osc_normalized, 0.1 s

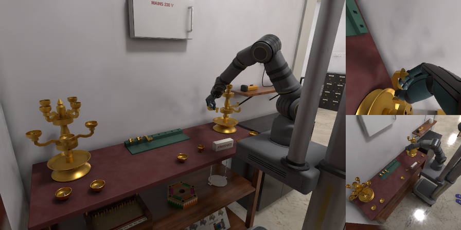R 517 8 174, 3 -43 -90, 100 3 2, 4, tips 13 32 104, 20 48 105, 5 48 105. Base. Camera -350 845 523, 80 -51 -32, -53 -85 1

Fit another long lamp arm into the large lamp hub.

[0.019, -0.091, 0.017, 0.000, 0.000, 0.000, 1.00, 0.000, 0.000, 0.000, 0.000, 0.000, 0.000, 0.000, 0.000, 0.000, 0.000, 0.000, 0.000]
